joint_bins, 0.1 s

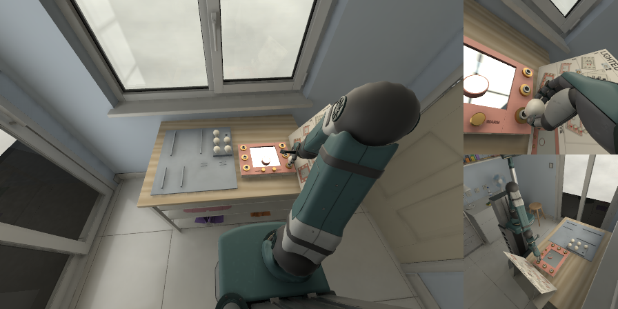R joints 27 20 133 -10 0, 477 -196 867, 0 0 -100, 89 -46 0, 32, tips 15 21 124, 24 69 125, 6 69 125. Torso joints 583. Base. Head -5 52. Camera 15 166 1528, 61 -6 -79, -9 -100 0

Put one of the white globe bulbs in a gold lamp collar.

128 130 129 125 128 48 128 128 128 128 128 128 128 128 128 128 128 128 128 128 128
